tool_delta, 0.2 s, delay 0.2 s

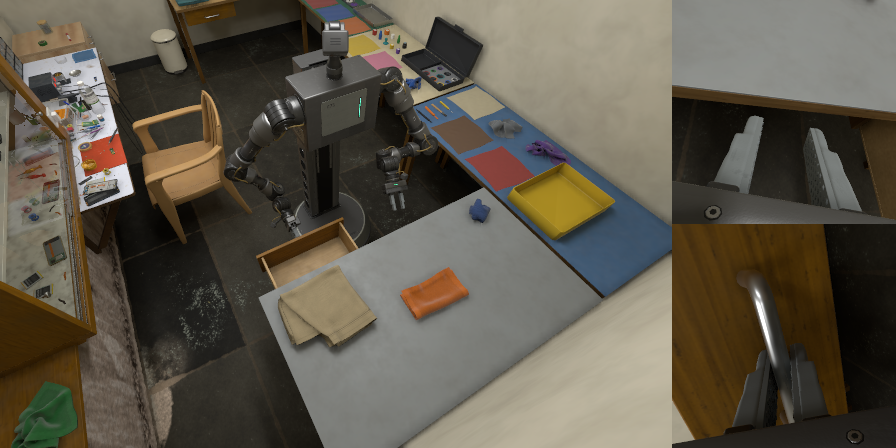R -172 1388 846, 46 37 -81, -18 93 32, 12. L 306 1222 933, 21 58 -79, -94 -9 -32, 34. Base. Camera 2038, 1 83 56, 100 -1 0

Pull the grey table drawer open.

R502507484500500500488 L500501499500500500500 B500500500
